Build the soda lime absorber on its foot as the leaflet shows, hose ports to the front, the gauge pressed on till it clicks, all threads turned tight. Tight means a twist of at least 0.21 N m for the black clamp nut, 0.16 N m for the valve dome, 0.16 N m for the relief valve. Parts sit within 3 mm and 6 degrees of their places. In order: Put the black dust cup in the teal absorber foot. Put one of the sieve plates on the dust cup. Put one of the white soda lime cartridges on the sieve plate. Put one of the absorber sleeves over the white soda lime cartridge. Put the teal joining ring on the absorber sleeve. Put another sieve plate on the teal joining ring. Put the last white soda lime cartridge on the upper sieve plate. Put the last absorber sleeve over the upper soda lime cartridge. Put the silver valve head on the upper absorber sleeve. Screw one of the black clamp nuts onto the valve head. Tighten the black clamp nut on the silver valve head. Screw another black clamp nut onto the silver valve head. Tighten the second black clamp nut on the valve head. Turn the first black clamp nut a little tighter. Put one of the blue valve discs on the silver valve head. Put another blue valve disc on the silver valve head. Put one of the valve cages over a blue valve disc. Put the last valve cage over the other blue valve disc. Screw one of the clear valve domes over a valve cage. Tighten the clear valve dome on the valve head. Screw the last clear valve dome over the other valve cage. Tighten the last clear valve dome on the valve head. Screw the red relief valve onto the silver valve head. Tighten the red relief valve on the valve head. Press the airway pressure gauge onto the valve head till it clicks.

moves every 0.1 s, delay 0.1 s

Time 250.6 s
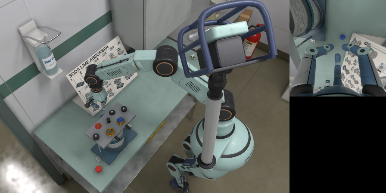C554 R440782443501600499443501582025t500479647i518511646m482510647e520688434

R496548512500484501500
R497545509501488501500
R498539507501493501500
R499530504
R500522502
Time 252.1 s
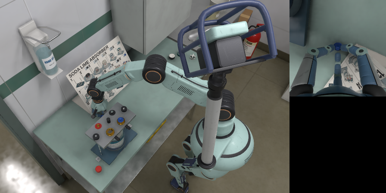C554 R438809447500600500429500570017t500483645i514508645m486508645e511703437

R500505500t500499501
R500506500i500500501
R500505500
R500503500
R500503500
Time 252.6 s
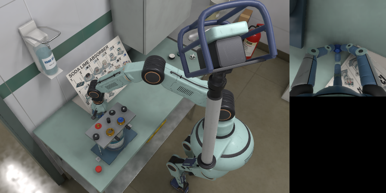C554 R437812447500600500429500570019t500482647i515509647m484509647e510704437

hold
R500502500
R500503500
hold
R500500500m500501500
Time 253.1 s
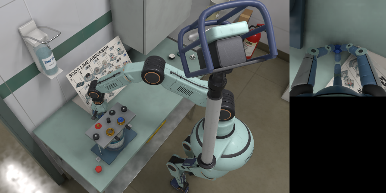C554 R437813448500600500429500570019t500482647i515509647m485508646e510705437

hold
hold
hold
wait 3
R500499500t500505500i496497500m503498500
Rm504498500
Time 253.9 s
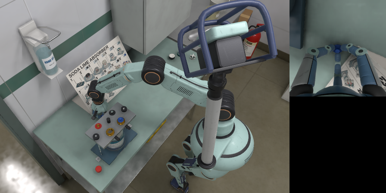C554 R437812447500600500429500570019t500483646i515509647m485509646e510704437

Rt500505500i495497500m504498500
Rt500502499i497499498m502499499
Rt500505497i493496496m506496496
Rt500509495i488493493m511493493
Rt500510495i486492492m513492493
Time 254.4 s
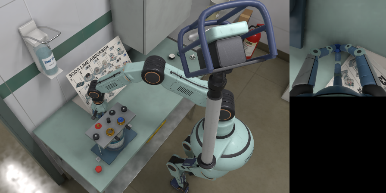C554 R437812447500600500429500570015t500485647i513508647m486508647e510704437

hold
hold
R500491500
R500481499
R500471496
R498464492
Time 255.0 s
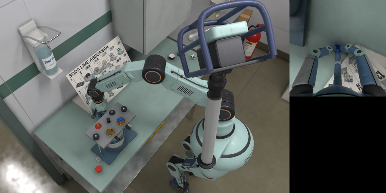C554 R437807447500600500429500570014t500485647i513508647m486508647e512700436

R497459487500501500500
R497456482
R498454478
R499455476
R501456474
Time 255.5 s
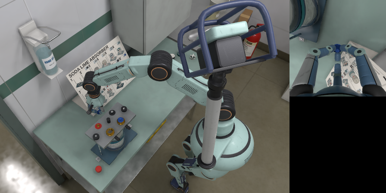C554 R436783438500600500430500571014t500485647i513508647m486508647e518690431

R503458473
R506460471
R509462468
R513467465
R516471462
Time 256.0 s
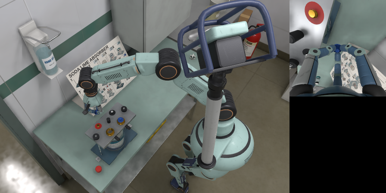C554 R440761422500600500430500571014t500485647i513508647m486508647e525680423

R519478460
R521483460
R524489464
R524494470
R521499477
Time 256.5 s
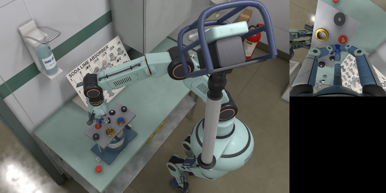C554 R451751401500600500430499571014t500485647i513508647m486508647e535671417

R517504483
R511508490
R507510495
R503507498
hold
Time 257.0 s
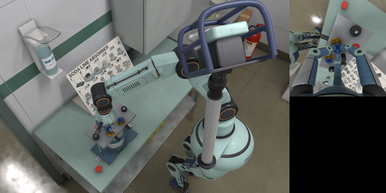C554 R458755394500600500430500571014t500485647i513508647m486508647e538669416

hold
hold
R500502500
R500504500
R500505500
R500505500
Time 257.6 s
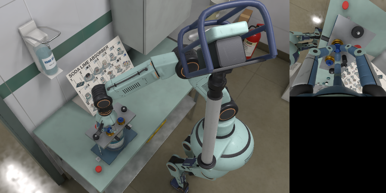C554 R458756394500600500430500571014t500485647i513508647m486508647e538669416

R500504500
R500503500
R500503500
R500503500
R500503500
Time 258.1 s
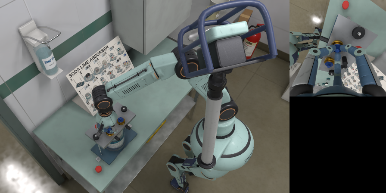C554 R458758394500600500430500571014t500485647i513508647m486508647e537670416

R500503500
R500500500
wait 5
Ri487492492
Rt500507496i491494494m510495494
Rt500500498i499499497m502499497
Rt500494500i505502500m496502500
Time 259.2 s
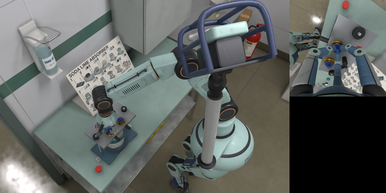C554 R458758394500600500430500571015t500485646i513508647m486508647e537670416

Rt500493500i506503500m495503500
Rt500494501
Rt500498500
hold
hold
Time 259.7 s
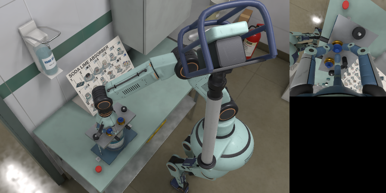C554 R458758394500600500430500571027t500479646i519511646m481511646e537670416

hold
Rt500501500i498499499m503499499
Rt500505498i494496497m507497497
Rt500501500i498499500m502499500
Rt500503499i495497499m504497499
R500496500t500499502i502501502m498501502
R500487500t500499501
R502482502t500487501i513507501m487507501
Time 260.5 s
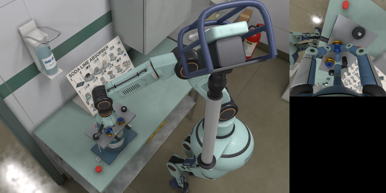C554 R458757394500600500430500571020t500481646i515509646m485509646e538669416

R505484505t500485500i514508500m486508500
R510488511
R515493517500499500500
R522497524
R529501531500498500500
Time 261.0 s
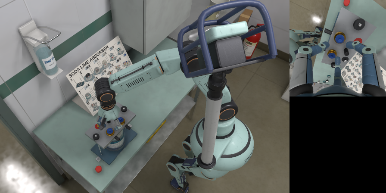C554 R463750400500600500429500570052t500466647i530517646m471517646e546664420

R534504536
R535507538500498499500
R536509540501498499500
R536511540501498499500
R536511539500498500500
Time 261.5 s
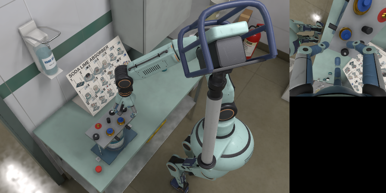C554 R482754420500600500426500568052t500466647i530517646m470517646e563657427

R536512539500498500500
R535512539501497499500
R534512538501497499500
R535513539501497500500
R535513540501497500500
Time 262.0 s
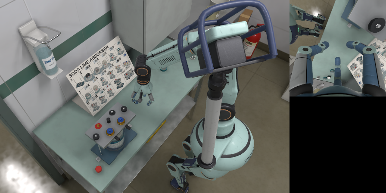C554 R502761441499600499423500564052t500466647i530517646m470517646e577654429

R535513540501497499500
R535513539501497499500
R535514540501497499500
R535513540501497499500
R535513540501496499500
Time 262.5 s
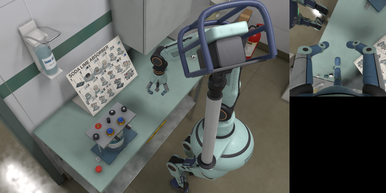C554 R522768463499600499420500559052t500466647i530517646m470517646e581653428

R535513540501496499500
R535514539501497499500
R534514540502497499500
R535514541501497499500
R534513540501497499500
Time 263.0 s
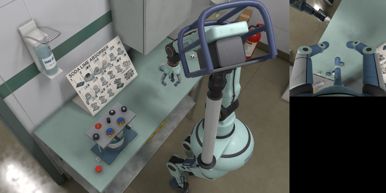C554 R541776484500600499416500554052t500466647i530517646m470517646e577655433

R535514540501497499500
R535515540501497499500
R535515541501497499500
R534515541501497499500
R535515540501497499500
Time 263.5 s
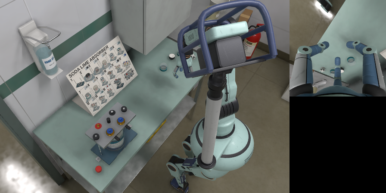C554 R560783505500600499413500549052t500466647i530517646m470517646e574659450

R535515540501497500500
R535515540501497500500
R535514541501497499500
R535514541501498499500
R535514541501498499500
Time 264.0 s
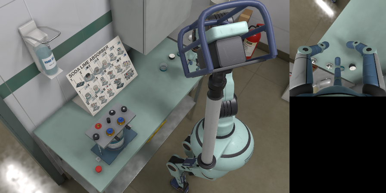C554 R580791527499600499410500544052t500466647i530517646m470517646e579668469

R535513541501498499500
R535513541
R534514540501499500500
R533514539501498500500
R531514536
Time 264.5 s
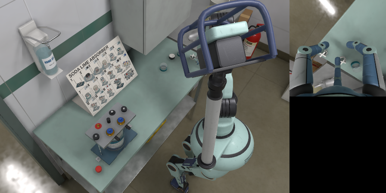C554 R599798548499600500409499541052t500466647i530517646m470517646e589680486

R527514531
R520514524
R513514516
R507511509
hold
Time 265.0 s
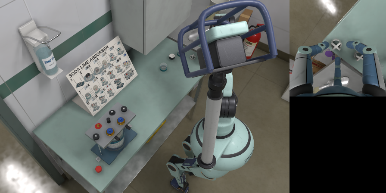C554 R611805561500600500409500541052t500466647i530517646m470517646e595691495

hold
hold
R500501500
R500503499500500499500
R499505499
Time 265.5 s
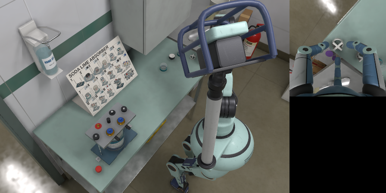C554 R611806562500600500409500541052t500466647i530517646m470517646e595691495

R499506499
R500506500
R500506500
R500506500
R500506500
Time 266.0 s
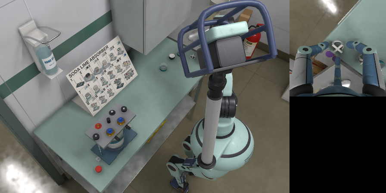C554 R611809561501600500409500541052t500466647i530517646m470517646e595693496

R500505500
R500505500
R500506500
R500506500
R500505500
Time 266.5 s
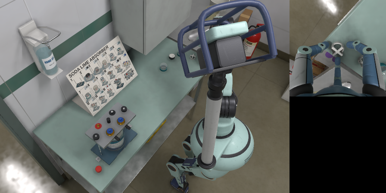C554 R611812561501600500409500541052t500466647i530517646m470517646e595694497

R500504499
R500503500
R500503500
R500503500
R500503500
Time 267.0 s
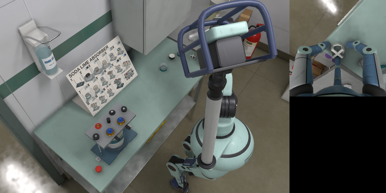C554 R611814561500600501409500541052t500466647i530517646m470517646e595695497

R500500500
Ri500501501
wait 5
R500501500t500505500i496498500m504498500
hold
Rt500505500i496498500m504498500
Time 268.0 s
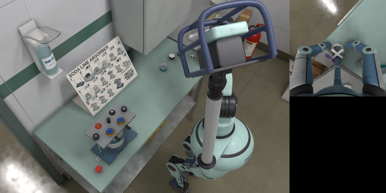C554 R611814561500600500409500541049t500469647i529517647m472516646e595695497

Rt500505500i496498500m504498500
Rt500505500i496498500m504498500
Rt500505500i496498500m504498500
Rt500505500i496498500m504498500
Rt500505500i496498500m504498500
